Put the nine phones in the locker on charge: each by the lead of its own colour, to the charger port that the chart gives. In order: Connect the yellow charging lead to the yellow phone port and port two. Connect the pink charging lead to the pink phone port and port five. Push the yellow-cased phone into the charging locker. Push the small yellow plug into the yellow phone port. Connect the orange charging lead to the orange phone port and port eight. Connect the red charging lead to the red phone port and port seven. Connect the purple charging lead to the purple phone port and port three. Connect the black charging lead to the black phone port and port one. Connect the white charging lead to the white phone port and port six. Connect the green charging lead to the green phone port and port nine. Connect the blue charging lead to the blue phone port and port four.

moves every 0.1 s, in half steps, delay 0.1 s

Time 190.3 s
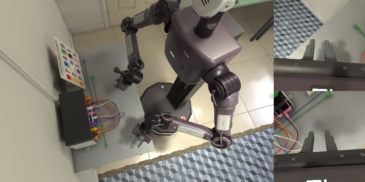C568 R476778372448583519534500594025e498737452 L512787279469581450415500552021e616740286

R487544565499536496500
R476546560497536495500
R462548557497536495500
R441548550498536498500
R423548540497534497500
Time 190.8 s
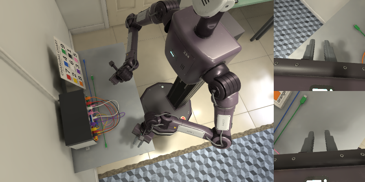C568 R469789387460586532562500579025e504739457 L512787279469581450415500552021e616740286

R413544529497528497500
R409538522498524498500
R406534517498524500500
R406534515496522499500
R419528512496518499500
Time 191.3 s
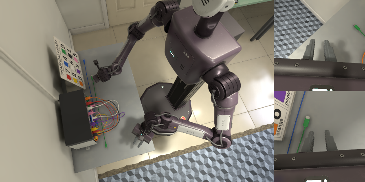C568 R441802395473588540582499557025e509747444 L512787279469581450415500552021e616740286

R437522508498514502500
R462510504498506502500
hold
hold
hold
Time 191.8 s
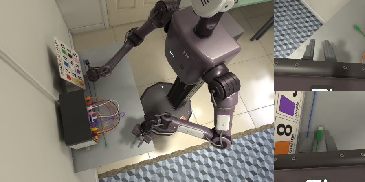C568 R432806396476588540585500552025e507747437 L512787279469581450415500552021e616740286

hold
hold
R500498498
R500498498
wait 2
R500518500500498500500
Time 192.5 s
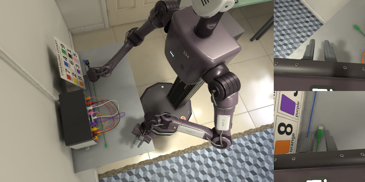C568 R432806396476588540585500552025e507747437 L512787279469581450415500552021e616740286

R500536500500494500500
R502534500
R502524502500498502500
R502514502
R502506500
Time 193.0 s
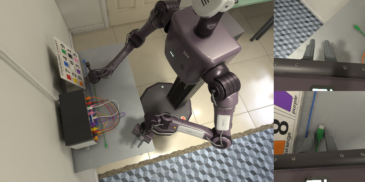C568 R432813396474588539584500555025e509749435 L512787279469581450415500552021e616740286

hold
hold
R502498500500500500475
hold
hold
hold
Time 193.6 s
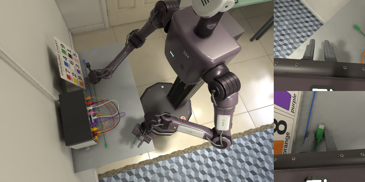C568 R432814395474588539584500555015e509749434 L512787279469581450415500552021e616740286

R502500502
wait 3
R521478507500502500500 L502502519
R544458512500506500500 L500506535500502498500
R572464519500514500500 L499506547
R595482524500522498500 L500508555502502498500
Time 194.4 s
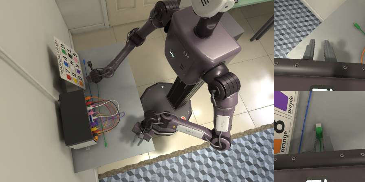C568 R438808397475588540586501552014e510748442 L511789283469581450415500553021e612738282

R603492526498526498500 L499508557
R605494524498526500500 L500510562502502498500
R605496524500524500500e521490550 L499510559502504498500
R605496524500522498500 L499512559
R607496525498522498500 L499510559502502498500
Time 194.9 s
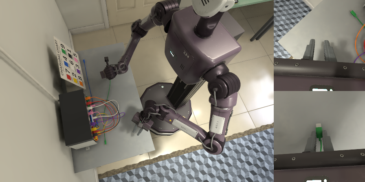C568 R466806404485589543595501532014e516745457 L511791299469582453416500555021e601736278

R607496525498520500500 L498510561502504498500
R605496524498518500500 L496510561502504498500
R606496522498518498500 L493510558
R605498524498516498500 L491512557502502498500
R603498526498514500500 L489512557502504498500
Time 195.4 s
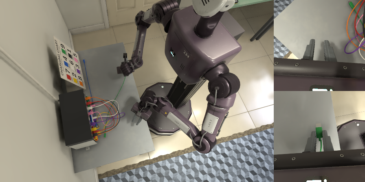C568 R495805410494590543599500515014e520740469 L509795315469583454418500557021e590738281

R602498532496514499500 L487510557502502498500
R598496537496512499500 L483508556502502498500
R594496544494510499500 L481510555504504499500
R591498552492508498500 L480510553
R587498559492506500500 L480510553502502498500
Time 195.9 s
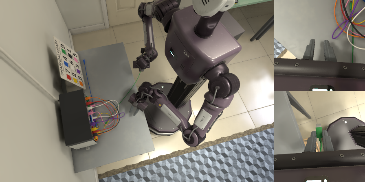C568 R521805421499592539600500503014e524730482 L504798331469585457419500559021e580742290

R582496562492504500500 L480510553
R580496563492502500500 L480512553502504498500
R578498563492502500500 L479510548
R559498548494500501500 L486506536502502500500
R540498530496500499500 L493504523
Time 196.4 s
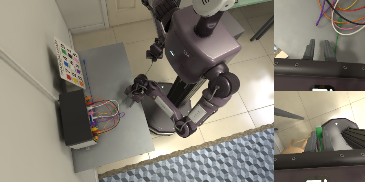C568 R543804438500595531600500500014e529716493 L497801345469586459421500561021e572746301

R530498521496500499500e579480520 L494504515
R532498524496502501500e597460522 L494502515502502500500
R531498528e576446526 L496502518
R534498530498500502500e513436525 L495502521
R541498534496500501500e442440522 L491504522
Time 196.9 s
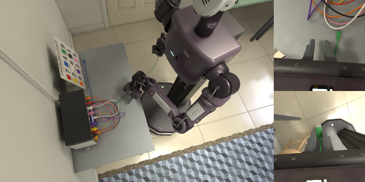C568 R551804446500596528600500499014e545705499 L495802350469586460421500562021e570746305

R533498526494500499500e434456511 L492504517500502498500
R518498512e469480503
Re492496498 L502498498
R507496497
hold
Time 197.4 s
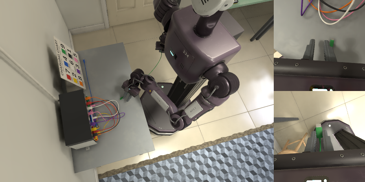C568 R556804450501597525600500499014e537699501 L493803353469587461422500562021e569747307

hold
hold
hold
R504500499 L503500497
hold
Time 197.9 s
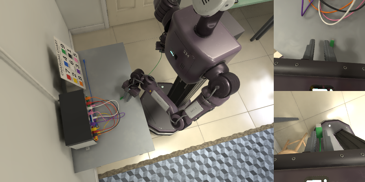C568 R556804450501597525600499499014e536699501 L493803353469587461422500562021e569747307

hold
L502500500500500502500
L494506507492504506500
L485512513485508513500
L480514516481512518500
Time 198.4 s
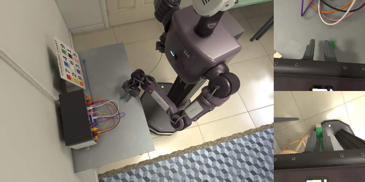C568 R556804450501597526600500499014e537699501 L492804353465584458423500564021e565745307

L480516516481512520500
L479518518481512520500
L482518516481512518500
L487520511487510513500
L492522506494506509500
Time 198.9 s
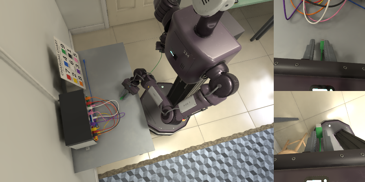C568 R556804451501597525600499499014e537699501 L486809358447567449431500572021e553739313

L499518504497502503500
L502510502
L502504500500502502500
hold
L502498498500500500500
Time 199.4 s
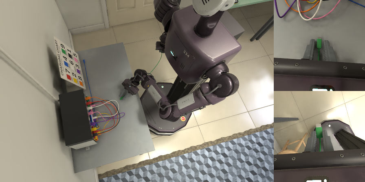C568 R556804451501597525600499499014e537699501 L485813359443564448432500574021e553739316

L502498498500498500479
hold
hold
hold
hold
